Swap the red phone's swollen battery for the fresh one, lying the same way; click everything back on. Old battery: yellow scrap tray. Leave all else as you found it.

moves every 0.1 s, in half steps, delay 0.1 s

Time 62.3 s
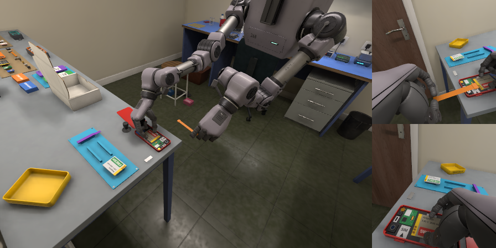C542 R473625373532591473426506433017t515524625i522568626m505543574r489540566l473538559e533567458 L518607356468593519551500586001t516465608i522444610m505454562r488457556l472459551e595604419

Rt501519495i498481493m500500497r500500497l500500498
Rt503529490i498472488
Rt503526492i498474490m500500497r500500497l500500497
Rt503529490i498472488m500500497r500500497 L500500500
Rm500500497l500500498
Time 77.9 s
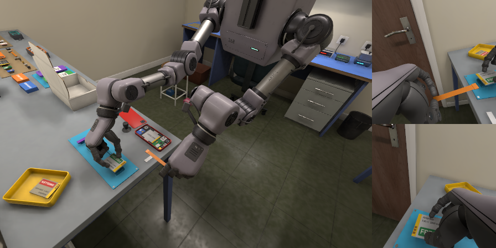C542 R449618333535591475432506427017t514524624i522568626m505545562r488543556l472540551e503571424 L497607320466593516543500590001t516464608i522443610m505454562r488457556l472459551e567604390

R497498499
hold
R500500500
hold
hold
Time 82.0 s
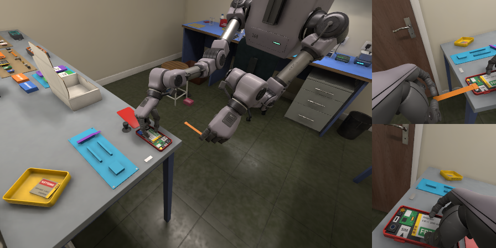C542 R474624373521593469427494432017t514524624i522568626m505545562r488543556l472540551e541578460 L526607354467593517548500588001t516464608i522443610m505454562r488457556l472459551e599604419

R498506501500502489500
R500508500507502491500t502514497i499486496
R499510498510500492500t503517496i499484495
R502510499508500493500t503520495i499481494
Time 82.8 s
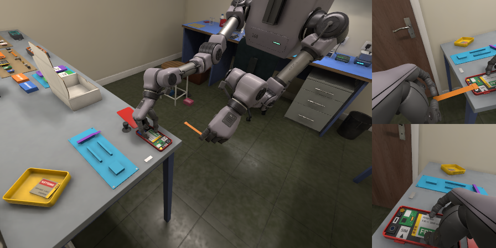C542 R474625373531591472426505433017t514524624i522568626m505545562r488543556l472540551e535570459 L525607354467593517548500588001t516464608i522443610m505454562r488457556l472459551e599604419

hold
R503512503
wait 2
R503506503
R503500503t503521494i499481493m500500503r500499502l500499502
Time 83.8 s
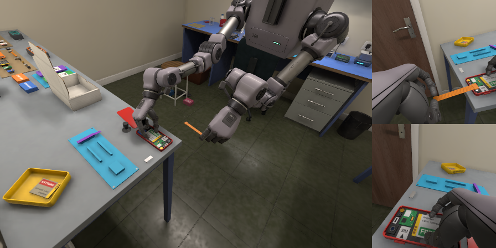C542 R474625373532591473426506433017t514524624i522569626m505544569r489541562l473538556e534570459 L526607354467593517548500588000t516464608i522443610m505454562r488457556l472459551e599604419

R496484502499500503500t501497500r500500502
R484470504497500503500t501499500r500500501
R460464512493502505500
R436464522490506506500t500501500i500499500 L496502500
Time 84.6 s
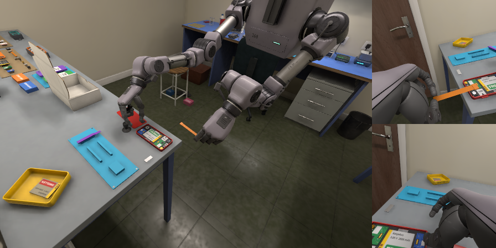C542 R456614379523590463423493436019t515522624i523570626m505543574r489540566l473538560e528568463 L519609354465592519548500588000t516464608i522443610m505454562r488457556l472459551e598602419

R477492507 L412530508502502506500t502494496
R493498503498500501500 L410534513502502504500t502492496i500507497
R500500500498500501500 L409534520499502498500t502491495i499508496
L413532525498500494500t502491495i499509495
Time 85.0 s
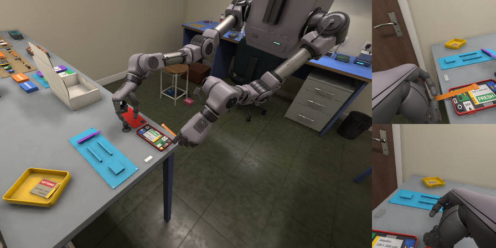C542 R452612380522589460423491437019t515522624i523570626m505543574r489540566l473538560e524566464 L501616356463590522550499587000t516464608i522443611m505454562r488457556l472459551e590597419

L417530530496500491500t502490495i499511493
L430530531494502492500t502489495i499512492
L451528522495502493500
L471528514496500495500
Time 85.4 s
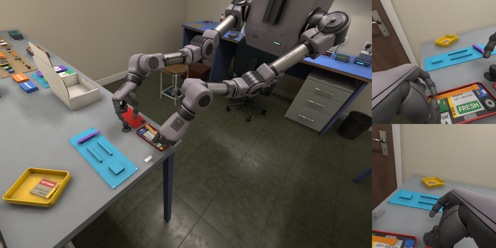C542 R452612380521589460423490438019t515522624i523570626m505543574r489540566l473538560e524566464 L485622362469593520551498586000t516463607i522443611m505454562r488457556l472459551e580587420

L487518505t501491496i499511493
Lt501495498i499508495
Lt501496499i499507496
hold
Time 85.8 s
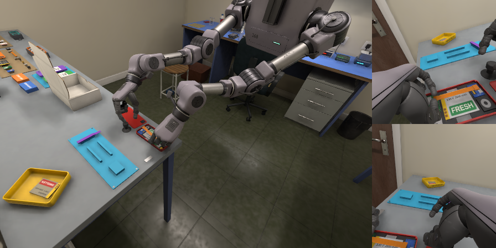C542 R452612380521589460423490437019t515522624i523570626m505543574r489540566l473538560e524566464 L483625363471594519550498586000t516463607i522443611m505454562r488457556l472459551e577584420

hold
R504500498 L504500498 B501498500
R509500496 L508500494 B502495501
R515500494 L514500492 B504492501
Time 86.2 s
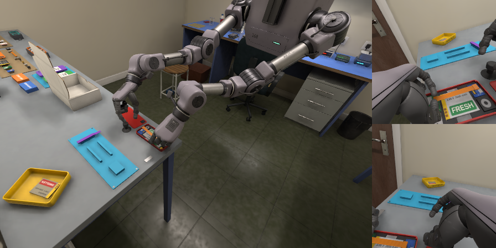C542 R452612380521589460423490437019t515522624i523570626m505543574r489540566l473538560e524567464 L483625363471594519551498586000t516464608i522443611m505454562r488457556l472459551e577585420

R516500491 L518500491 B505490501
R520500490 L520500490 B505488501
R518500491 L516500491500502500500 B504489501
R517502493 L515502494 B504490501
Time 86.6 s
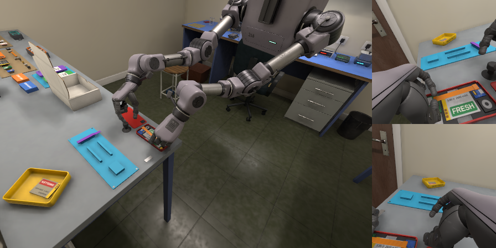C542 R452612380521589460423490437019t515522624i523570626m505543574r489540566l473538560e523569466 L483625363471594519550498586000t516464608i522443611m505454562r488457556l472459551e576587422

R513500495 L512500493 B503493501
hold
hold
hold
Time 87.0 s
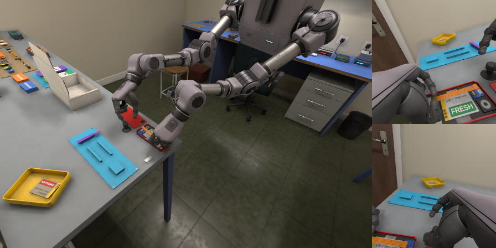C542 R452612380521589460423490437019t515522624i523570626m505543574r489540566l473538560e523571467 L482625363471594519551498586000t516464608i522443611m505454562r488457556l472459551e574588423

R500502500
hold
hold
hold
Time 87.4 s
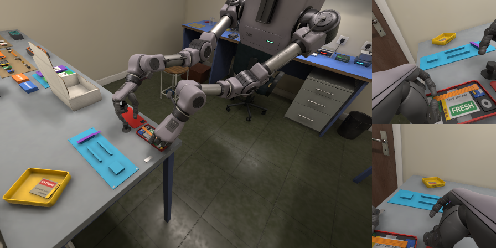C542 R452612380521589460423490437019t515522624i523570626m505543574r489540566l473538560e523571466 L483625363471594519551498586000t516464608i522443611m505454562r488457556l472459551e575588423

L501506502500496500500
L500510504500492500500
L500514504500492500500
L499514503500494500500
L500510500
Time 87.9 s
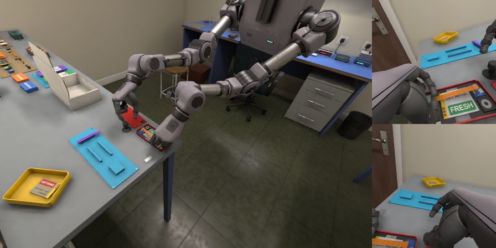C542 R452612380521589460423490437019t515522624i523570626m505543574r489540566l473538560e523571466 L482627364470594518547498588000t516464608i522443611m505454562r488457556l472459551e575589424

hold
hold
L503502501
hold
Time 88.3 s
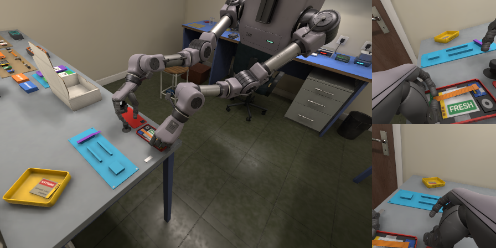C542 R452612380521589460423490437019t515522624i523570626m505543574r489540566l473538560e523571466 L482628364470594517546498589001t516465609i522444610m505454562r488457556l472459551e574589424

hold
Lt501496498i500504497
Lt500499499i500501499
Lt500501500i500499500
hold
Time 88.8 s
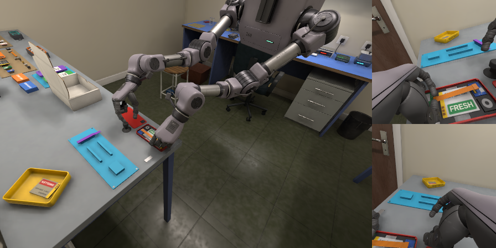C542 R452612380521589460423490437019t515522624i523570626m505543574r489540566l473538560e523571466 L483628364470594517546498589001t516465608i522444610m505454562r488457556l472459551e575589424

Lt500502500i500499500
Li500498500
Lt500504500i500496500
Lt500504500i500496500
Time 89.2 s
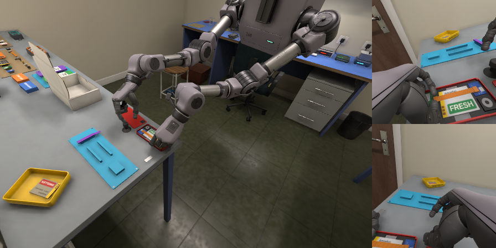C542 R452612380522589460423490437019t515522624i523570626m505543574r489540566l473538560e523571466 L483628364470594517546498589003t516466608i522442610m505454562r488457556l472459551e575589424

hold
Lt500501500i500497500
L500498500i500498501
L500484500i500498501
L498466494m500500501r500500501l500501501
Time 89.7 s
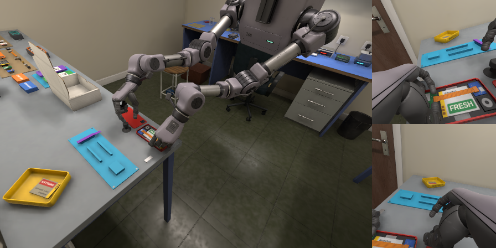C542 R452612380522589460423490437019t515522624i523570626m505543574r489540566l473538560e523571466 L483628364470594517546498589008t516470608i522438610m505454562r488457556l472459551e575589424

L492460469503502501500t500499500i500500499m500501505r500501505l500501504
R501500497 L486462439508504503500i500501499m500501506
R514504488 L483470421509506505500m500500506r500501505l500501504
R531510476 L482480414509506505500m500500506r500501505l500501504
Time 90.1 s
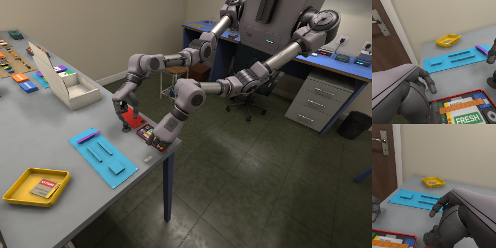C542 R452612380521589460423490437019t515522624i523570626m505543574r489540566l473538560e523571466 L481621358469593520547496588007t516469608i522438610m505455566r488458560l472460554e573585418

R547516468 L487494432508504503500m500501505r500501505l500501504
R556520462 L491500452505504502500m500501504r500501504l500501503
R555522460 L495502478r500501502l500501502
R550522464 L500502494501500502500
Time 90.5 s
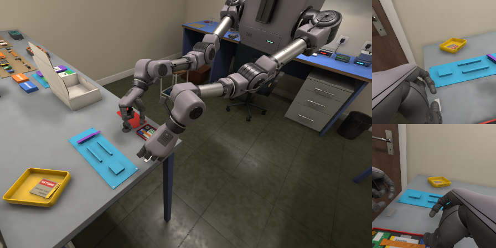C542 R461615373521589460423490437019t515522624i523570626m505543574r489540566l473538560e529573463 L478618343468591527551493586006t516469608i522438610m505456573r489459565l473462558e569571403

R538520476 Lm500500501
R524520484
R510512492
hold
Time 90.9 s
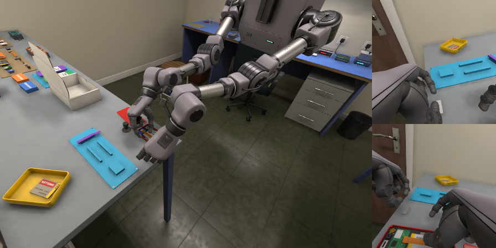C542 R469620368522589460423491437019t515522624i523570626m505543574r489540566l473538560e533573461 L478619343467591527551493586006t516468608i522438610m505456574r489460566l473462559e569570402

hold
hold
R498508501
R494514502
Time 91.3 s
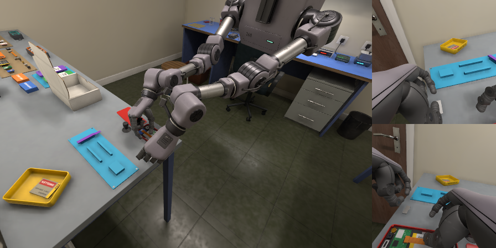C542 R469620367522589460423490437019t515522624i523570626m505543574r489540566l473538560e533572460 L478619343467591527551493586006t516468608i522438610m505456574r489460566l473462559e569570402

R494514502
R498512501
hold
R500502500
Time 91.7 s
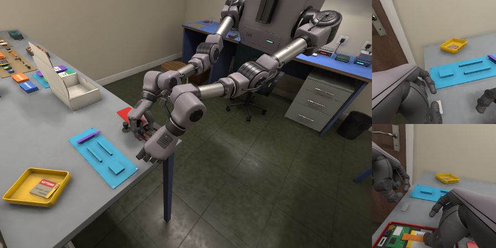C542 R469623367521589460423490437019t515523624i523570626m505543574r489540566l473538560e532572461 L478619343467591527551493586006t516468608i522438610m505456574r489460566l473462559e569570402

L500500500
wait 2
R502502499t499499500
R504502498
hold
R506502498
hold
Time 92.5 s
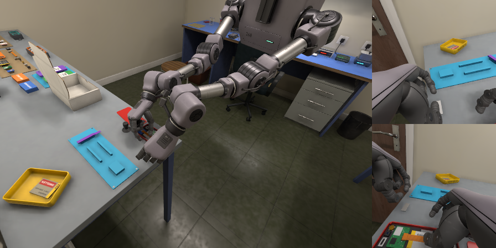C542 R469623367522589460423490437019t515523624i523570626m505543574r489540566l473538560e532571460 L477619343467591527551493586006t516468608i522438610m505456574r489460566l473462559e569570402

hold
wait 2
Lt499503504i500496506
Lt499515513i501483515
Lt499531516i503467516
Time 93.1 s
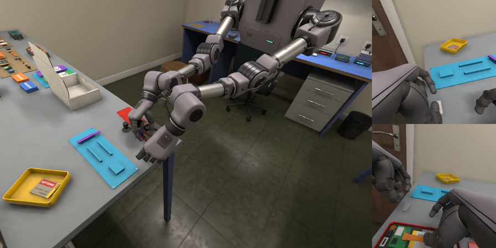C542 R469623367522589460423490437019t515523624i523570626m505543574r489540566l473538560e533572460 L478619342467591527551493586007t516469609i522437611m505456574r489460566l473462559e569570402

Rt499499501 Lt500536511i503466509
Lt501528503i503475500
Lt501516498
hold
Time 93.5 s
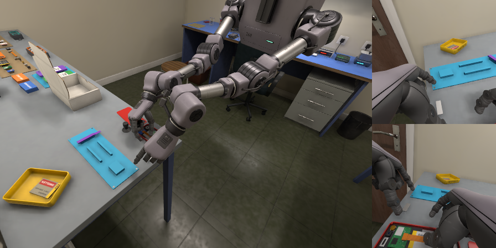C542 R469623367522589460423490437019t515523625i523570626m505543574r489540566l473538560e533572460 L478619342467591527551493586063t515506625i525400626m505456574r489460566l473462559e569570402

Lt500503499
R501504502t499498500 Lt500498501i500503501
R501506502 L500504500t499494501i499507501
R503510503t499498499 L501506502500502500500t500491501i499510501
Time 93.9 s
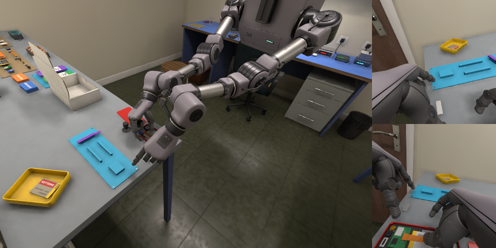C542 R469623367522589460423490437019t515523625i523570626m505543574r489540566l473538560e533572460 L478619342467591527551493586071t515512623i526396625m505456574r489460566l473462559e569570402

R503514503 L501508502500504500500t500489501i499511500
R504516505 L503508501t500489500i499510499
R504518505 L502506499i499510499
R506520504t497498501 Li499510500
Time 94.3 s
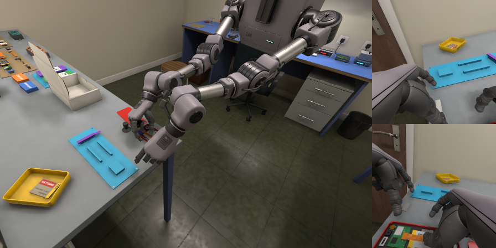C542 R469623367522589460423490437019t517523624i523570626m505543574r489540566l473538560e533572461 L477620343468591528552493585052t515500626i524410626m505456574r489460566l473462559e569570402

R506520504t496498501 Lt500499498i499510500
Rt495498501 Lt500496500i499511501
Lt500492500i499511500
R508522503t494498501 Lt500489500i499511500
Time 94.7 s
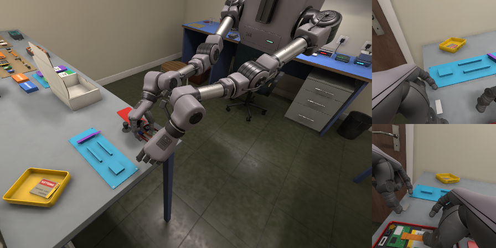C542 R469623367522589460423490437019t517523624i523570626m505543574r489540566l473538560e533572461 L477620342468591528552493585041t515495624i523422626m505456574r489460566l473462559e569570402

Lt500490500i499506500
Lt500490500i500506500
Rt493498500 L503502503t500491500
L504502505t500490500
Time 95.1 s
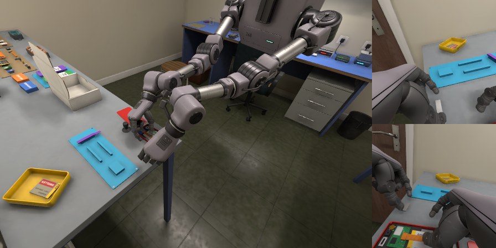C542 R469623367522589460423491437019t517522625i523570626m505543574r489540566l473538560e533572461 L477620342468591528552493585024t515483624i522433626m505456574r489460566l473462559e569570402

Lt500499500i500504499
Rt493498500 Lt500494498i499509497m500500498r500500498l500500499
L503502501t500499500i500499500m500501500r500500501l500501500
Rt492497501 Lt500496500i500497501m500500501r500500501l500500501
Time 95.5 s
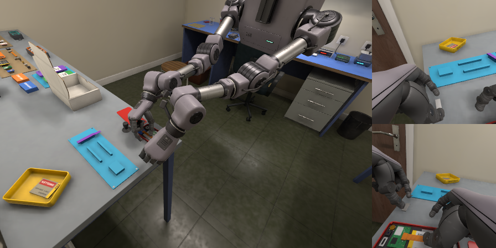C542 R469623367522589460423491437019t516523624i523570626m505543574r489540566l473538560e533572461 L478620343468591528552493585014t515476624i522439625m505456574r489460566l473462559e569570402

R506518504 L503504501t500498501m500500501r500500501l500500501
R507510501 L503506501t500494499i499506498m500500499r500500499l500500499
R506502500t493497500 L503508501t500499500i500499500m500500499r500500499l500500499
R504494500 L501510502m500500501
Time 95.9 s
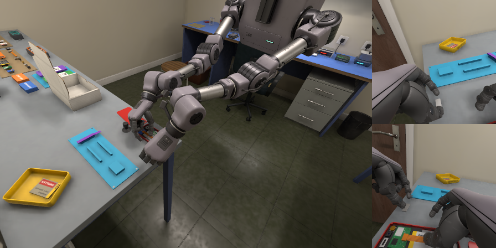C542 R469623367522589460423491437019t514523625i523570626m505543574r489540566l473538560e533572460 L478621343468591527552493585010t515472624i522437625m505457574r489460566l473462560e569570402

R501486502 L501508502m500500501l500500501
R500476500t500498500 Lr500500501
R495468504500500500500t505501500
R489464515502498499500t506502500
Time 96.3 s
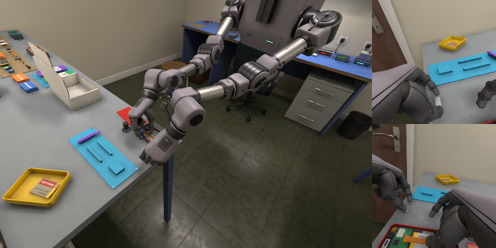C542 R470620367522589460423491437022t509520625i523570626m505543574r489540566l473538560e534573460 L478622343468591528552493585011t515472624i522435626m505457574r489460566l473463560e569570402

R473470535504498498500
R457484559507498497500
R446496574509498496500
R444498579509496496500
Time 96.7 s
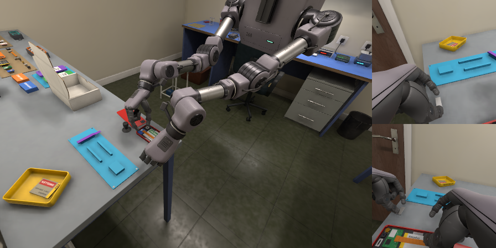C542 R465614374523590463423493436020t514521625i523570626m505543574r489540566l473538560e531575463 L478622343468591528552493585011t515472624i522435626m505457574r489460566l473463560e569570402

R445500581508496494500
R443500582508496494500
R445506577509496496500
R451516565507498497500
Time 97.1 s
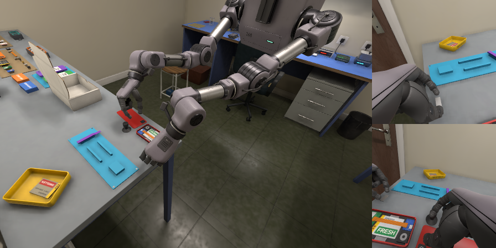C542 R453614392527591469425500434020t515522625i523570626m505543574r489540566l473538560e523577471 L478622343468591528552493585011t515472624i522435626m505457574r489460566l473463560e569570402

R466530549507498497500
R483538527
R495530509
hold
